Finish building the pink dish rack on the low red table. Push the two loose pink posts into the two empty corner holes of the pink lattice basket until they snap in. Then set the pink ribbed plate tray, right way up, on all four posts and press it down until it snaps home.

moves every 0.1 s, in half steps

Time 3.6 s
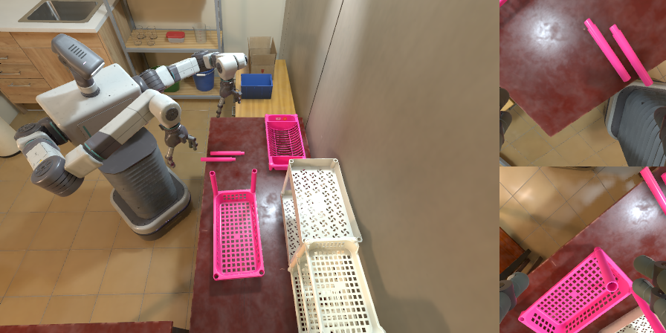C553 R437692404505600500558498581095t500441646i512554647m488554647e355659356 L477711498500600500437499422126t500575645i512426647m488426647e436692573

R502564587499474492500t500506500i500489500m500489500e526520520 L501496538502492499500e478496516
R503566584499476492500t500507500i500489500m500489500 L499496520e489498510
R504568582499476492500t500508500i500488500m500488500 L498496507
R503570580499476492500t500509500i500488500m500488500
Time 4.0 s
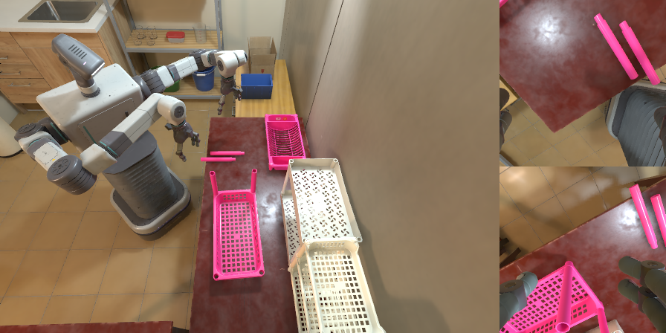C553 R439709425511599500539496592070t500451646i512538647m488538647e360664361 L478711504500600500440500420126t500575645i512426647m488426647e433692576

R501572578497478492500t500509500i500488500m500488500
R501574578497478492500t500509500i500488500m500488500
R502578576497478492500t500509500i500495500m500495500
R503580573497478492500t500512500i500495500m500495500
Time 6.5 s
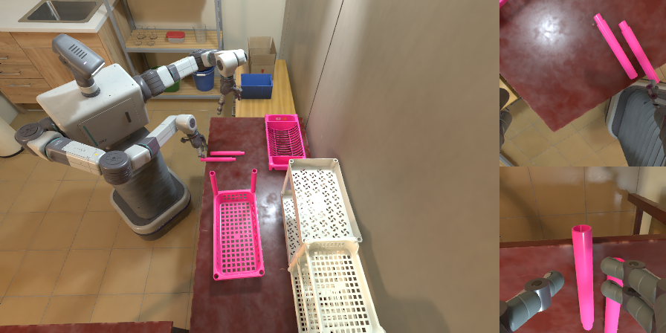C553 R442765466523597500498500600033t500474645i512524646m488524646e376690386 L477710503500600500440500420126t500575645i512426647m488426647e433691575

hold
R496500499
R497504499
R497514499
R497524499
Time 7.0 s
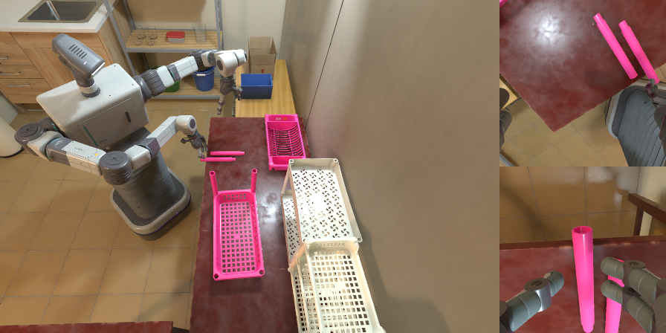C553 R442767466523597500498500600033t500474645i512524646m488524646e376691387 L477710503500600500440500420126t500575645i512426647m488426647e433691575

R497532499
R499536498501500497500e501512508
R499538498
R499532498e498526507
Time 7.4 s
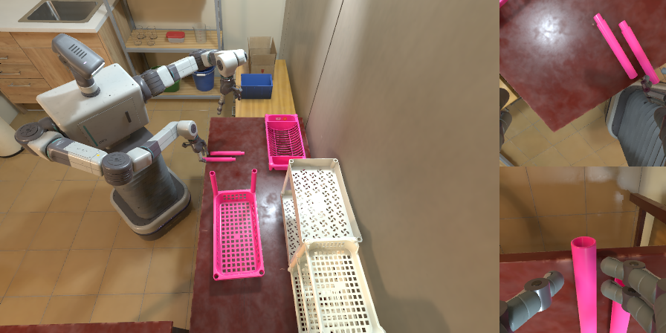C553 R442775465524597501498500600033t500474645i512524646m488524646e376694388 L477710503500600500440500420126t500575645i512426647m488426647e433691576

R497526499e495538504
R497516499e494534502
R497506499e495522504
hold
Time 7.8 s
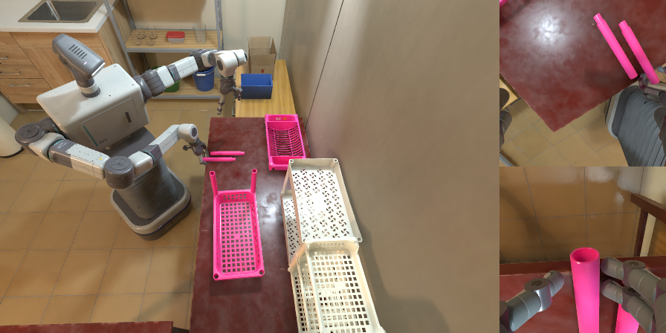C553 R442780465524597501498500600033t500474645i512524646m488524646e374701388 L477710503500600500440500420126t500575645i512426647m488426647e433691575

hold
R498498501
Rt500505500i500496500m500496500
hold
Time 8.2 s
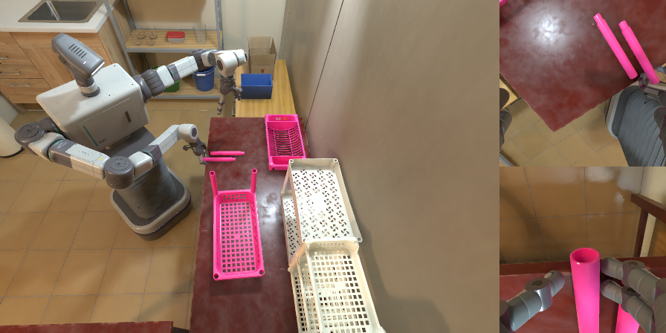C553 R442780465524597501498500600031t500475645i512524646m488524646e374701388 L477710503500600500440500420126t500575645i512426647m488426647e433691576

Rt500505500i500496500m500496500
Rt500505500i500496500m500496500
Rt500505500i500496500m500496500
Rt500505500i500496500m500496500
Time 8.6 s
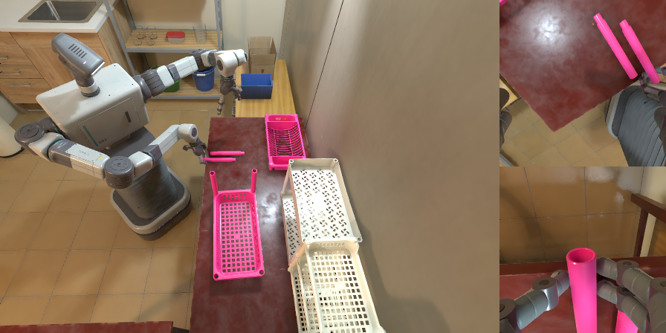C553 R442780465524597501498500600021t500481646i512519646m488519647e374701388 L477710503500600500440500420126t500575645i512426647m488426647e433691576

Rt500501500i500501500m500500501
Rt500518492i500487495m500487495
Rt500533480i500474488m500474487
Rt500541471i500466482m500465481
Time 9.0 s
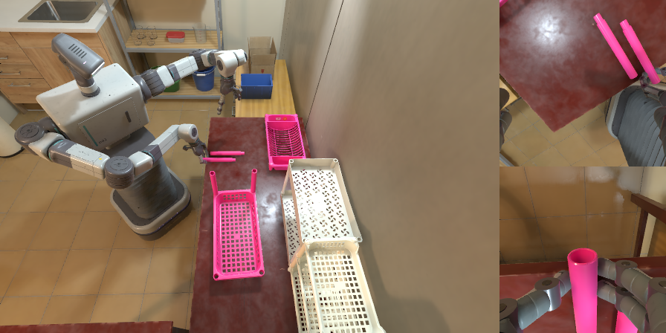C553 R442780465524597501498500600016t500484644i512517646m488518646e374701388 L477710503500600500440500420126t500575645i512426647m488426647e433691576

Rt500539472m500466482
Rt500539473
Rt500538474
Ri500466482
hold
R496492499
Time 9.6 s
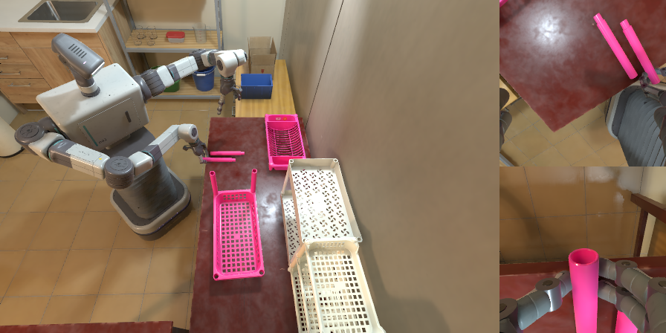C553 R442780465524597501498500600015t500485644i512517646m488518646e374701388 L477710503500600500440500420126t500575645i512426647m488426647e433691576

R496486499
R491472499500498500500
R485454495497496499500
R477438485493492498500
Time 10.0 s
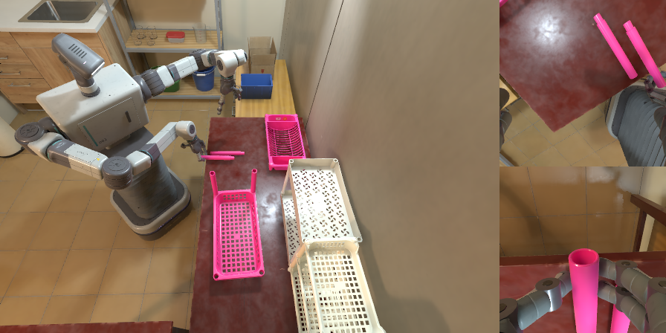C553 R440773464525597500496501600015t500485644i512517646m488518646e374698386 L477710503500600500440500420126t500575645i512426647m488426647e433691576

R468426476489488498500
R455418463483482495500
R448414451480474492500e486434450
R449418442476470494500
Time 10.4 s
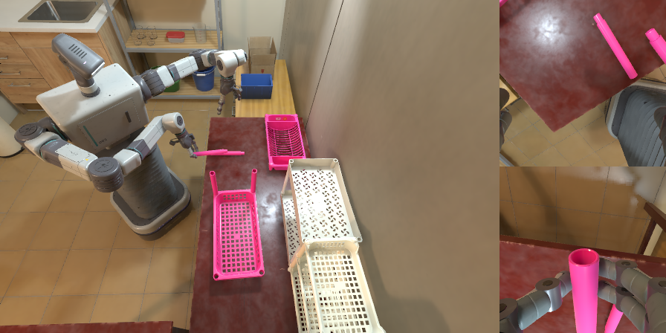C553 R432757457529596493483512598015t500485644i512517646m488518646e372687376 L477710503500600500440500420126t500575645i512426647m488426647e433691576

R453418434473470495500
R458420426469468496500
R464424419467466497500
R471430415465466498500
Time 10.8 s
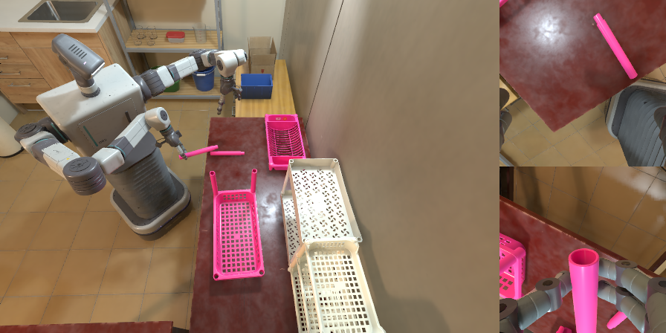C553 R423740441536591480461534586015t500485644i512517646m488518646e365672365 L477710503500600500440500420126t500575645i512426647m488426647e433691576

R481436413465466498500
R490440408464466500500t500538475m500465481
R496446406463468503500
R502452406463468503500e449446470
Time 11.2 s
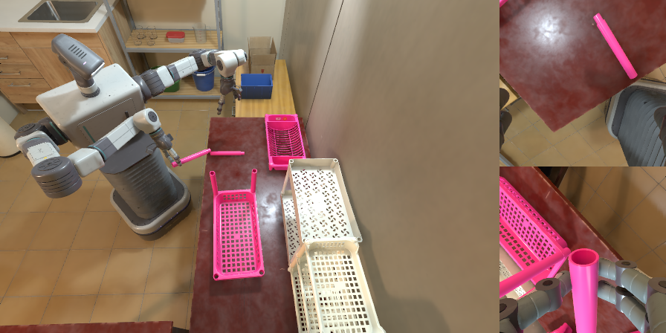C553 R422726418543583465440555558015t500485644i512517646m488518646e354659355 L477710503500600500440500420126t500575645i512426647m488426647e433691576

R510458403463470503500
R515464401462472505500
R520468397460472506500
R525472398460472508500
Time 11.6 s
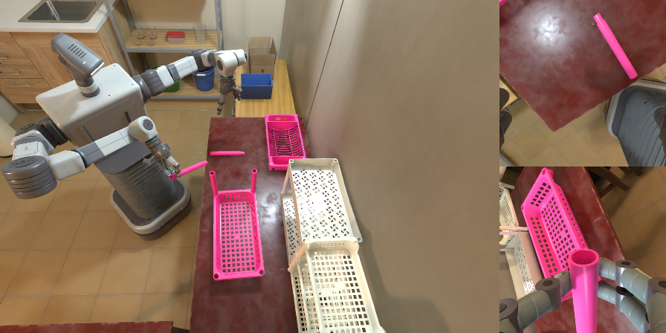C553 R426719395549573453428565525015t500485644i512517646m488518646e343650349 L477710503500600500440500420126t500575645i512426647m488426647e433691576

R530474394458474509500
R533478397461476510500e469478490
R535482398461478510500e478480497
R541484396460478512500
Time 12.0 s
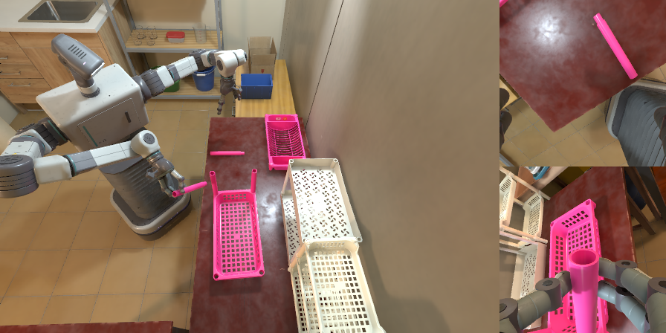C553 R434715372553561442421561492015t500485644i512517646m488518646e335645347 L477710503500600500440500420126t500575645i512426647m488426647e433691576

R542488400462480512500
R545490396462482512500
R544494399462482514500
R551494399461484514500e513522495
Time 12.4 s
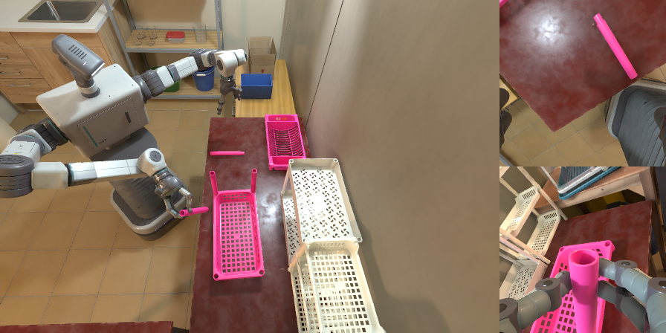C553 R445713349556549433418545465015t500485644i512517646m488518646e334644347 L477710503500600500440500420126t500575645i512426647m488426647e433692576

R553496400463486515500e518548485
R554502402466488517500e518566481
R556504401466488517500e523564487
R556506403466490517500e534544505
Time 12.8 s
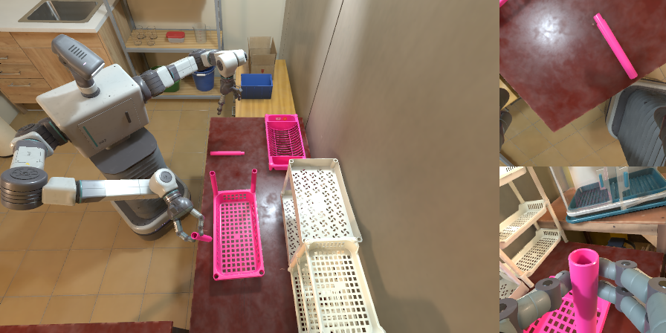C553 R456714329557539427418525449015t500485644i512517646m488518646e338656344 L477710503500600500440500420126t500575645i512426647m488426647e433691576

R556502407468490516500
R551506418471490515500
R542512429475492513500
R529518451482494509500e525550506
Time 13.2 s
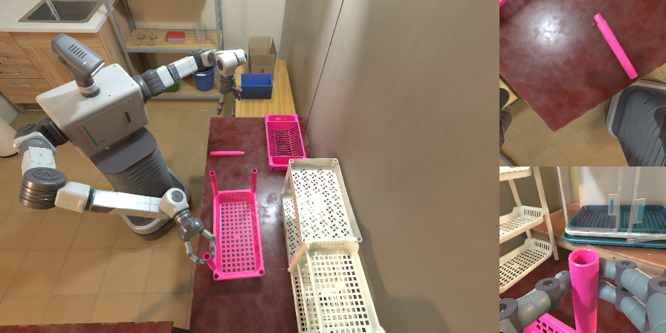C553 R469716309557528423420501440015t500485644i512517646m488518646e345661347 L477710503500600500440500420126t500575645i512426647m488426647e433691576

R514520474491496503500e514550497
R502520489496498501500t500537476i500466481m500465480
R499510498
R498504501
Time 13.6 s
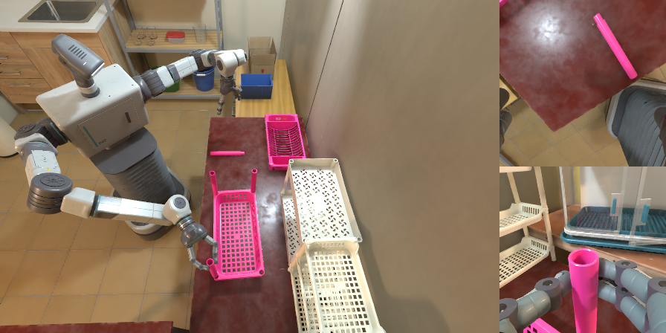C553 R470720307558527423420498439015t500485644i512517646m488518646e347668346 L477710503500600500440500420126t500575645i512426647m488426647e433691576

hold
hold
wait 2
R496498501
R498500501
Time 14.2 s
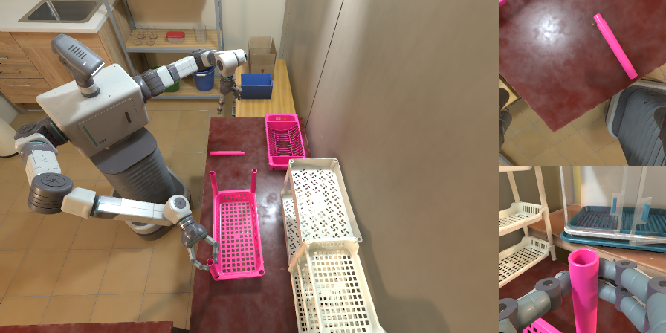C553 R470720307558527423420498439015t500484644i512517646m488518646e347668346 L477710503500600500440500420126t500575645i512426647m488426647e433691576

R500504500499500498500
R498506501
R496508501
R496506499
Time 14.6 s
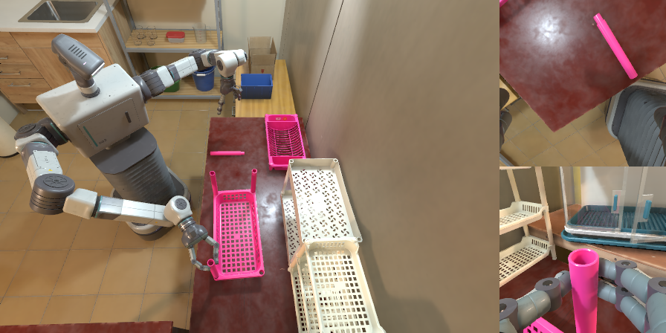C553 R471722307558526423420499439015t500484644i512517646m488518646e348670347 L477710503500600500440500420126t500575645i512426647m488426647e433691576

R497508499
R498508501
R496508501
R496506499
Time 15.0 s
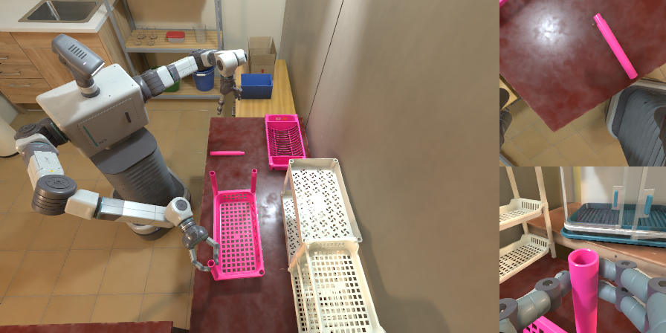C553 R471725307558526423420499439015t500484644i512517646m488518646e348671347 L477710503500600500440500420126t500575645i512426647m488426647e433691576

R497506499
R498506501
R496506501
R496504501
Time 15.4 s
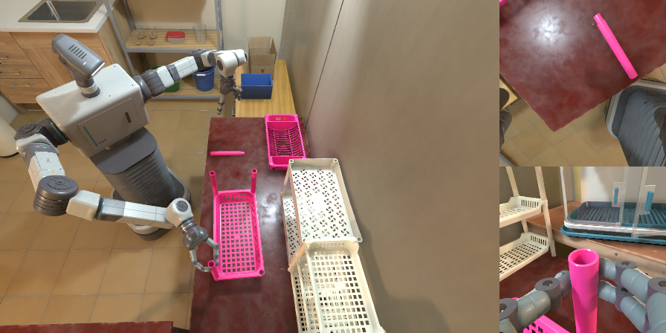C553 R471727307558526423420499439015t500484644i512517646m488518646e348672347 L477710503500600500440500420126t500575645i512426647m488426647e433691576

hold
hold
hold
R498500501
R497504499
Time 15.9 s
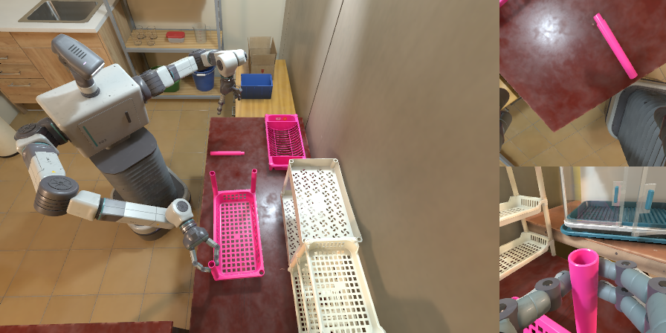C553 R471728307558526423420499439015t500484644i512517646m488518646e349673347 L477710503500600500440500420126t500575645i512426647m488426647e433691576

R496508499
R496512501e504524501
R496520501e502534499
R497524499e502534499
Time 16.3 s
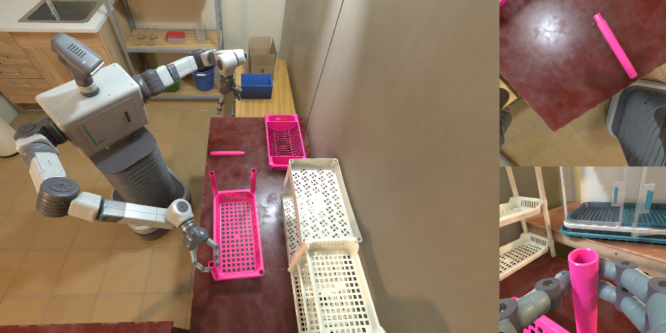C553 R471728307558525423420499440015t500485644i512517646m488518646e348676347 L477710504500600500440500420126t500575645i512426647m488426647e433691576

R497528499
R498530501t500539473i500467483m500467483
hold
R496528501
hold
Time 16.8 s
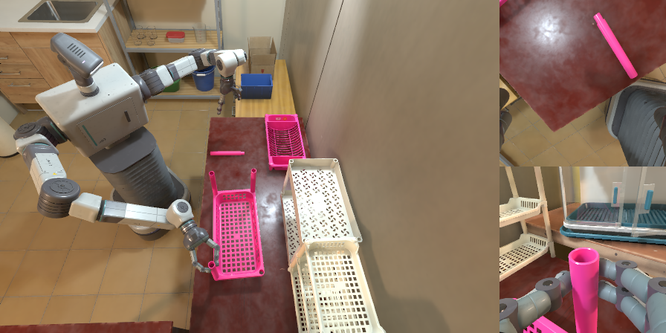C553 R471728307558524422420499440015t500485644i512517646m488518646e348678346 L477710504500600500440500420126t500575645i512426647m488426647e433691576

hold
R496526501
R496522501
R497514503
R497506503
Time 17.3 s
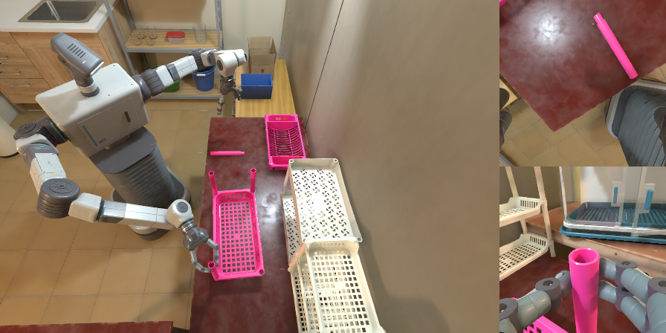C553 R471728307558525423420499440015t500485644i512517646m488518646e348677346 L477710503500600500440500420126t500575645i512426647m488426647e433691576

R496500501
R496494501
R496490501
R496488501
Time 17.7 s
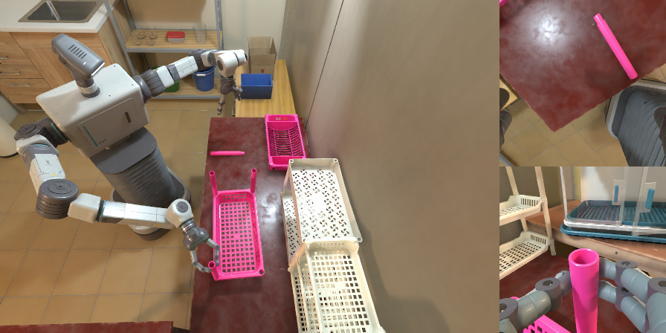C553 R471728307558527423420499439015t500485644i512517646m488518646e348676346 L477710503500600500440500420126t500575645i512426647m488426647e433691576

R496488501
hold
hold
hold
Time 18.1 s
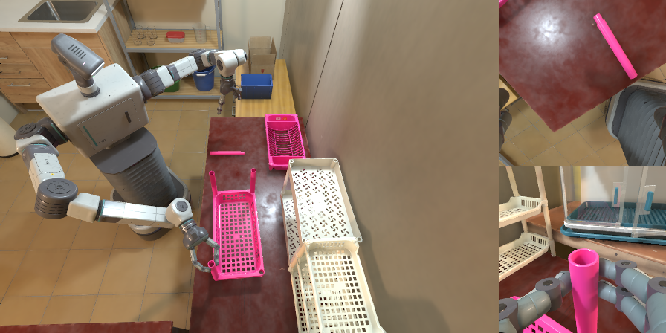C553 R471727307558526423420499439015t500485644i512517646m488518646e347676346 L477710503500600500440500420126t500575645i512426647m488426647e433691576

R494498502500502500500
R491498503500504500500
R486498507500506500500
R480498509500508500500
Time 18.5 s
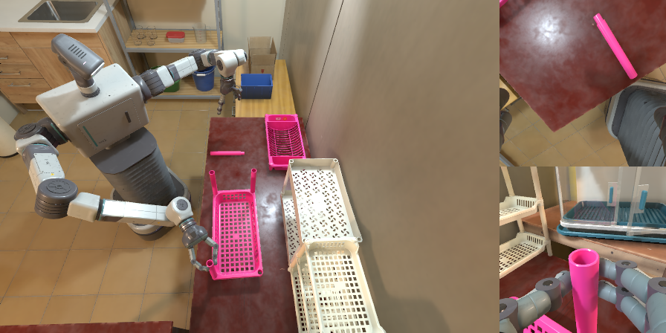C553 R469727308555526421418498442015t500485644i512517646m488518646e347675346 L477710503500600500440500420126t500575645i512426647m488426647e433691576

R474500511501512497500
R471500515501516497500
R468500518500518500500
R467498520500520500500
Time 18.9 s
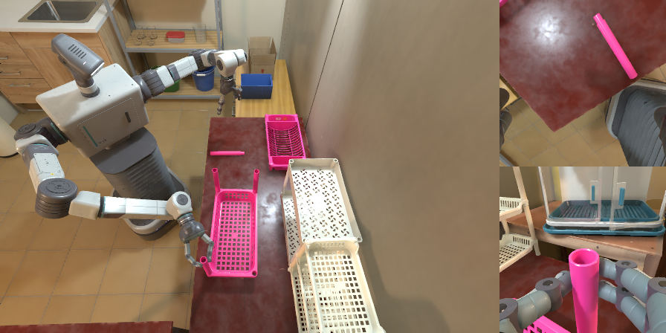C553 R463727311546526415412499452015t500485644i512517646m488518646e348675346 L477710503500600500440500420126t500575645i512426647m488426647e433691576

R465498521500520500500
R467498520500518500500
R469498520500518500500
R471498519500518500500
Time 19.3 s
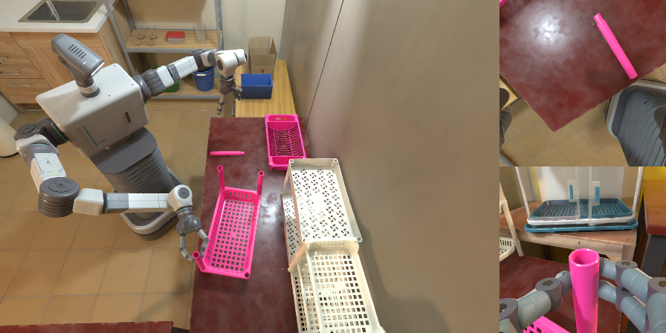C553 R457727315536526410407498463015t500485644i512517646m488518646e349675347 L477710503500600500440500420126t500575645i512426647m488426647e433691576

R475498518500516500500
R480496516500512500500
R486496509499508498500
R491498505
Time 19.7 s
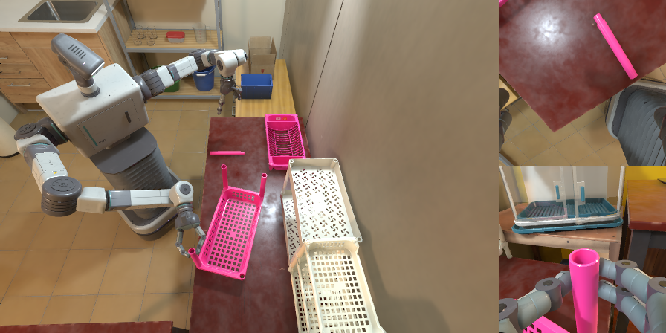C553 R452727318527526407404499471015t500485644i512517646m488518646e350676348 L477710503500600500440500420126t500575645i512426647m488426647e433691576

R494498502500502500500
hold
R497496499500502500500
hold
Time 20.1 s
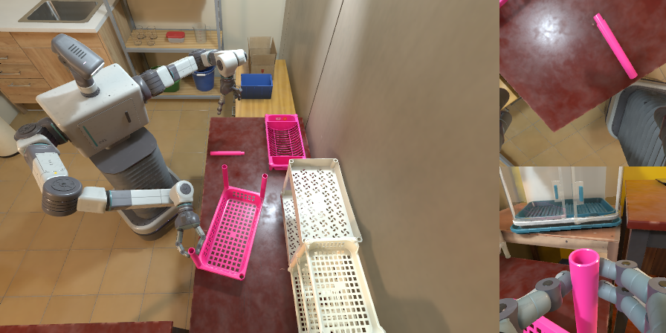C553 R452727318526526407404498472015t500485644i512517646m488518646e350676348 L477710503500600500440500420126t500575645i512426647m488426647e433691576

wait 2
R496500499t500532480i500473487m500472486
Rt500513494i500489496m500488496
Rt500499500i500500501m500500501
Rt500499500i500501500m500501500
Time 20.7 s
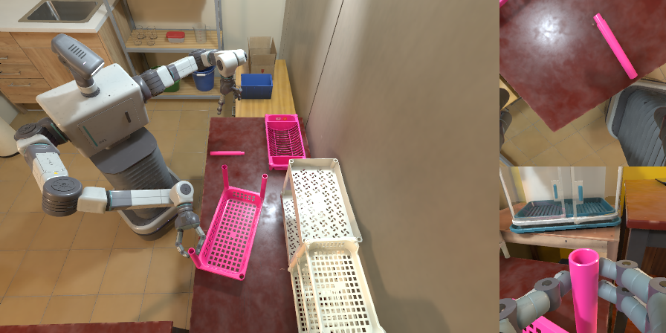C553 R452728318526526407404498472017t500484644i512518646m488519646e350676348 L477710503500600500440500420126t500575645i512426647m488426647e433691576

Rt500499500i500501500m500502500
Rt500499499i500502499m500502499
Rt500495500i500504500m500504500
Rt500493501i500505500m500504500
hold
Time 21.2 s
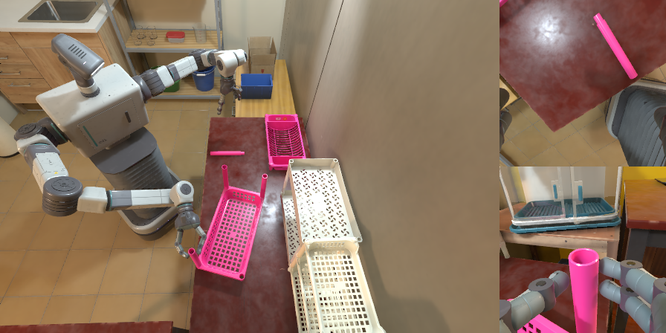C553 R452728318526526407404498472026t500479644i512522646m488523646e350676348 L477710503500600500440500420126t500575645i512426647m488426647e433691576

hold
hold
hold
R496494506t500494500i500505500m500505500 L496496499499494498500t500495500i500505500m500505500
R493490515t500493500i500506500m500506500 L492498496499488498500t500489500i500511500m500511500
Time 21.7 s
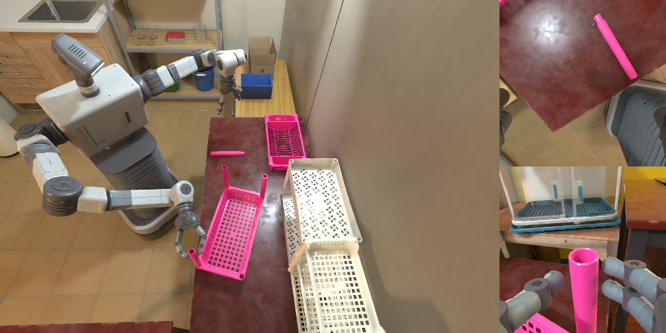C553 R452728319526526407404498472035t500474645i512526647m488526647e351676348 L477710503500600500441500419126t500574646i512427647m488427647e432691576

R489482529 L487498492499480498500t500488500i500512500m500512500
R485476540e504482505 L483500487499470498500t500490500i500511500m500511500
R479472542 L479500482499460498500t500493500i500511500m500511500
R474472535500502500500 L476500481499456496500t500495500i500511500m500511500
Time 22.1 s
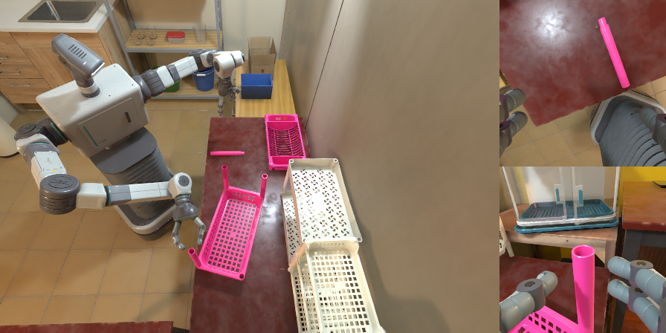C553 R450724325527526407404498472045t500468645i512531647m488531647e350673348 L475711501501600500457500410104t500561646i512441647m488441647e433692576

R466478506500506500500 L474500482499454496500t500495500i500511500m500511500
R458484473500508500500 L474500482497452497500t500494500i500511500m500511500
R448490438500510500500 L475500479497452497500t500492500i500511500m500511500
R438494416500512500500 L475502479499452498500t500492500i500511500m500511500
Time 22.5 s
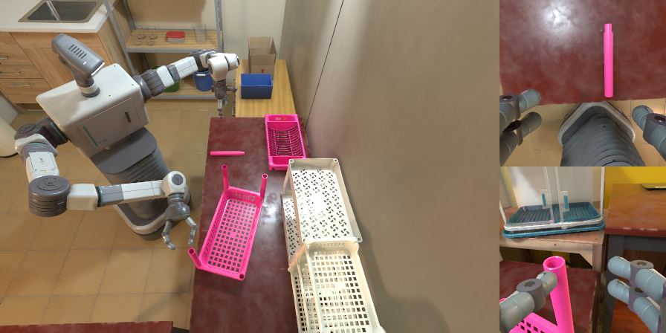C553 R441720322521526406403498477045t500468645i512531647m488531647e344670344 L469712496504600499495499400080t500553646i512456647m488456647e433692575

R432496407500514500500 L476502481499452498500t500491500i500512500m500512500
R431498408499514498500 L477502483499452496500t500491500i500512500m500512500
R428498413499514498500 L477502483497454497500t500491500i500512500m500512500e504488501
R423496415500514500500 L479504482497452497500t500491500i500506500m500506500
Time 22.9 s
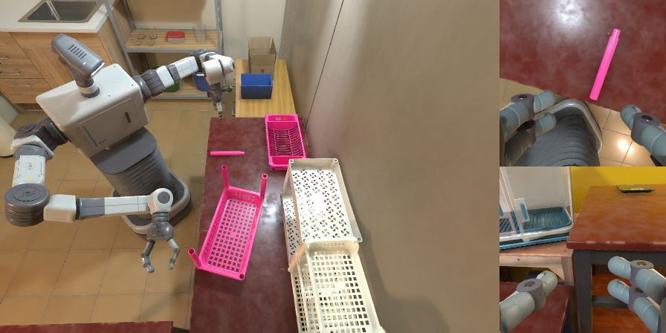C553 R426720302512526404401499488045t500468645i512531647m488531647e332670337 L465713492506600500531498405056t500542646i512469647m488469647e434691575

R428496424500512500500e450494480 L479506484497452497500t500489500i500506500m500506500
R436500436500510500500e460496485 L479506484495452498500t500488500
R457496458500508500500 L479506484495454498500t500496499i500505499m500505499
R472496474 L479508484497452497500t500482495i500514496m500514496
